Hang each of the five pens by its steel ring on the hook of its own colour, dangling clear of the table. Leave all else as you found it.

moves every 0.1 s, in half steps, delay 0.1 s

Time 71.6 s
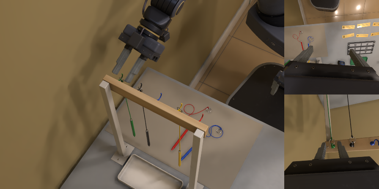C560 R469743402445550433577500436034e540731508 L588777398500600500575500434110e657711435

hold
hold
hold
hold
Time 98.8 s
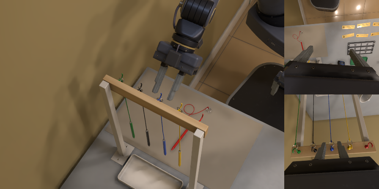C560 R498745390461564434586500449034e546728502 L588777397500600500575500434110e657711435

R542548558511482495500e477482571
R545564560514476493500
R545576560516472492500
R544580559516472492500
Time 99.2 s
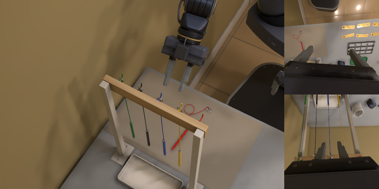C560 R506757402473571435592501462034e542725517 L588777398500600500575500434110e657711435

R542586555519472493500
R542586549518472496500
R540588545518470496500
R537588544519472497500
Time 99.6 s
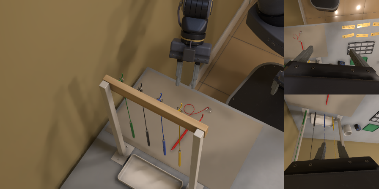C560 R515776414489580441598501483034e538726525 L588777398500600500575500434110e657711435

R537592544519472497500e474524511
R538592541517472498500e472526507
R535590539518474500500e477526498
R534592537519474502500
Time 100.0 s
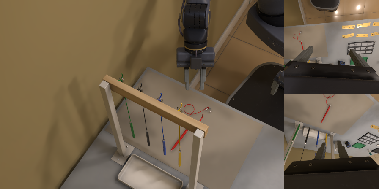C560 R523797423502588452600500504034e533731527 L588777398500600500575500434110e657711435

R535592534517474503500
R534594532517472503500
R530594530517474503500
R530598530518474505500
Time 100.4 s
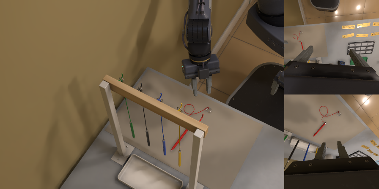C560 R530818430509593465597500525034e529737524 L588777398500600500575500434110e657711435

R529594524516474506500
R528594520514474506500e481544460
R520582513512478505500e484544463
R516568506509484505500e490538462
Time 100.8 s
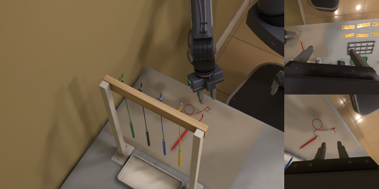C560 R536839435511597478590500543034e526746516 L588777398500600500575500434110e657711435

R512548501506492504500
R506528499
R503512501
hold
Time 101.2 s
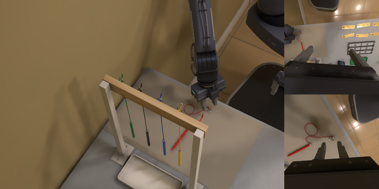C560 R538849435510598482588500548034e525749511 L588777398500600500575500434110e657711435

hold
hold
R502504499500500500491
R505512497
R507518496
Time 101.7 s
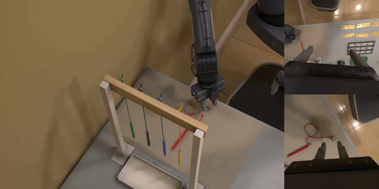C560 R538850434510598482588500548031e525750511 L588777398500600500575500434110e657711435

R507522496
R504520498
R504516498
R502510499
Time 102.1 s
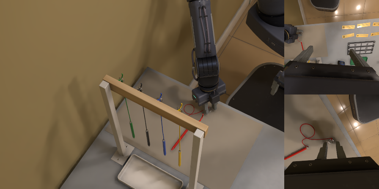C560 R539854434510598482588500548025e525753508 L588777398500600500575500434110e657711435

R501506502
R501502502
hold
hold
R501502502500500500497
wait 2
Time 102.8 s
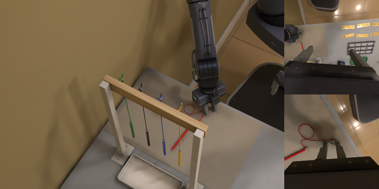C560 R539855433510598482588500548025e525753508 L588777398500600500575500434110e657711435

R501502502500500500497
hold
R501502502500500500497
hold
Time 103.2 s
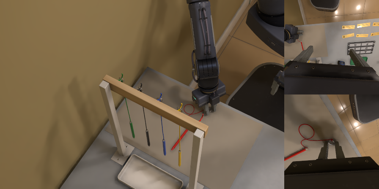C560 R539855433510598482588500548018e525753508 L588777398500600500575500434110e657711435

R502502504500500500497
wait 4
R500490500500500500496
R499476498497502499500
R496452493495506498500
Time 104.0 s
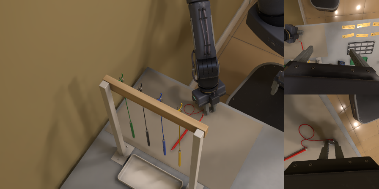C560 R538854433510598482588500548017e525752509 L588777398500600500575500434110e657711435

R494436487491512495500
R490418480488516495500
R485402474485520492500e504470536
R482396469483522493500e506472535
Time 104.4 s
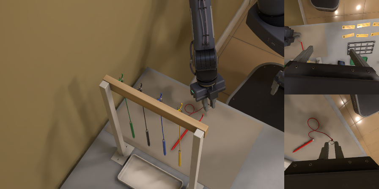C560 R536838429511596473592500539017e526744516 L588777398500600500575500434110e657711435

R479394466481522494500
R480392459479524494500
R478398460480524496500
R477398458481522498500
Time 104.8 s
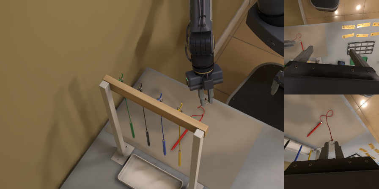C560 R531815421509590458598500521017e530737521 L588777398500600500575500434110e657711435

R476398456481522498500
R474396452481524498500
R477398453481524498500e514484493
R477396453479524499500
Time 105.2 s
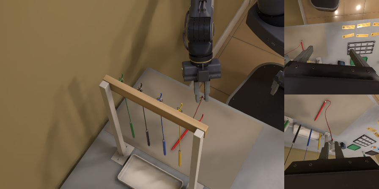C560 R525793411502583445600500504017e534732520 L588777398500600500575500434110e657711435

R476398456479522502500
R478398455479522503500
R481394456479524503500
R487396460481524503500
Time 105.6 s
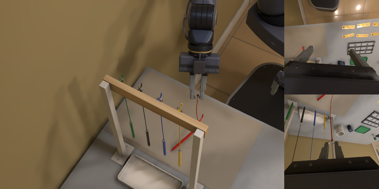C560 R520770401491574434599500486017e539727517 L588777398500600500575500434110e657711435

R490390461480524505500
R498396463481524507500
R505398464483522506500e533488464
R514414464485520505500e532494460
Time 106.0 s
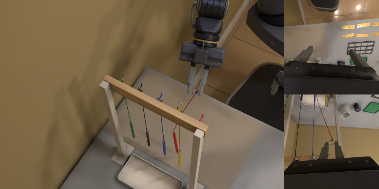C560 R518747392476564427595500469017e547723510 L588777398500600500575500434110e657711435

R519428462485518505500
R522450458487516506500
R520472455489512505500
R514486455493508504500
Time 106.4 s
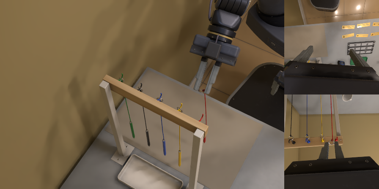C560 R522734382464555425590500457017e555723500 L588777398500600500575500434110e657711435

R506494466497504504500
R502498477
R500500487
R500500496
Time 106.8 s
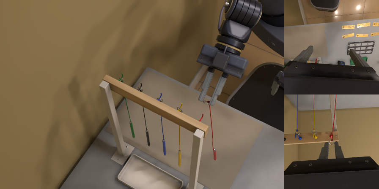C560 R523733375461553425589500454017e557726493 L588777397500600500575500434110e657711435

hold
hold
hold
hold
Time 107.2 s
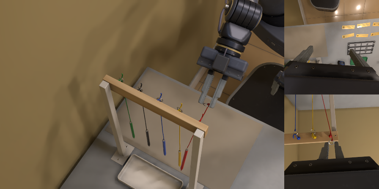C560 R523733374461553425589500454017e557726492 L588777397500600500575500434110e657711435

R500498504
hold
hold
hold
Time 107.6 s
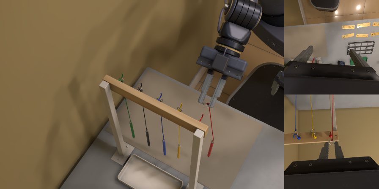C560 R523733374461553425589500454017e557726493 L588777397500600500575500434110e657711435

hold
hold
hold
hold
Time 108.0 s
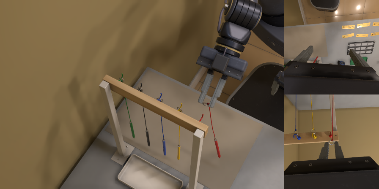C560 R523733374461553425589500454017e557726493 L588777397500600500575500434110e657711435

hold
hold
hold
R499500498
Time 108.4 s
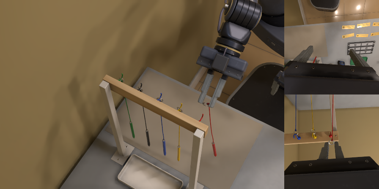C560 R523733374461553425589500454017e557726493 L588777397500600500575500434110e657711435

R497506495
R496514491
R494522492
R495526494
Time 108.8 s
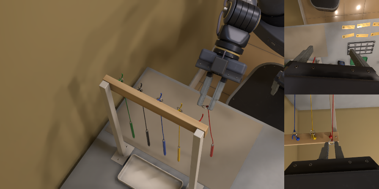C560 R522734373461553425589500454017e557727491 L588777397500600500575500434110e657711435

R498528496
R499524498
R500518500
R501512502
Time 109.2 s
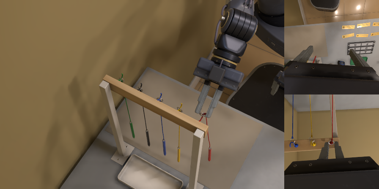C560 R521741371461553425589500454017e556728491 L588777397500600500575500434110e657711435

R501506502
hold
hold
R502500504
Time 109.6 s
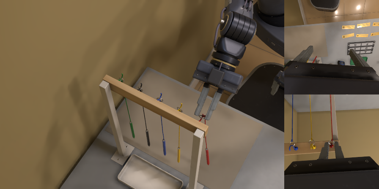C560 R521743371461553425589500454017e555729491 L588777397500600500575500434110e657711435

hold
hold
R501498502
hold
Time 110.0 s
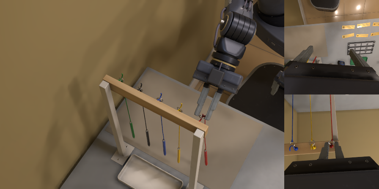C560 R521743371461553425589500454017e555729491 L588777397500600500575500434110e657711435

hold
hold
R502498504500500500517
hold
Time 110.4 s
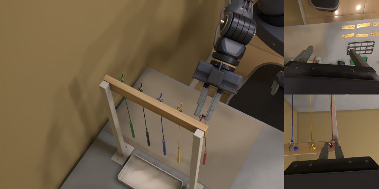C560 R521743371461553425589500454017e555729491 L588777397500600500575500434110e657711435

hold
hold
hold
hold
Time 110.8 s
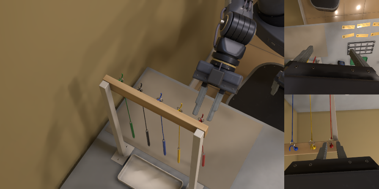C560 R521743371461553425589500454034e555729491 L588777397500600500575500434110e657711435

hold
hold
hold
hold
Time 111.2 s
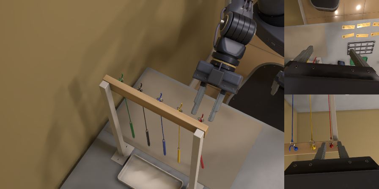C560 R521743371461553425589500454034e555729491 L588777397500600500575500434110e657711435

hold
hold
R509498513498500501526
R516496528
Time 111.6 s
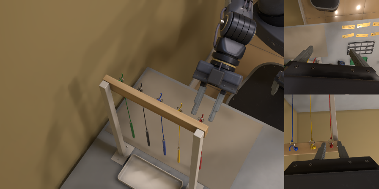C560 R521743371461553425589500454034e555728493 L588777397500600500575500434110e657711435

R528490549
R540484567
R548472579e506456577
R549462578
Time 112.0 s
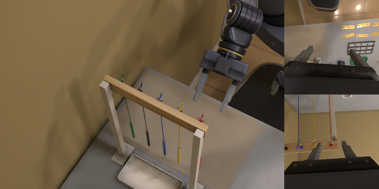C560 R528740383461552424589500454060e556718508 L588777398500600500575500434110e657711435

R542460568
R533462553
R522470536
R515478522502500499500
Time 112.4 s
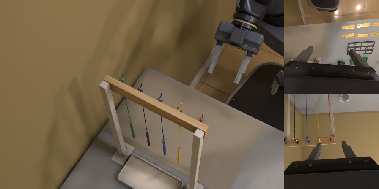C560 R536732396461552424589500454060e560712519 L588777398500600500575500434110e657711435

R507488510
hold
hold
hold
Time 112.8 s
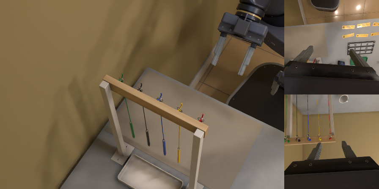C560 R537730398461553425589500454060e560712520 L588777397500600500575500434110e657711435

hold
hold
hold
hold
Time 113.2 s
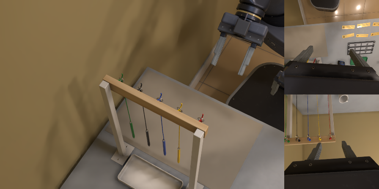C560 R537730398461553425589500454060e560712520 L588777398500600500575500434110e657711435

hold
hold
hold
hold
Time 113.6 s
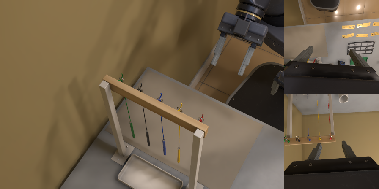C560 R537730398461553425589500454060e560712520 L588777398500600500575500434110e657711435

hold
hold
hold
hold
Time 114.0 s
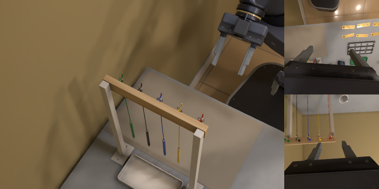C560 R537730398461553425589500454060e560712520 L588777398500600500575500434110e657711435

done
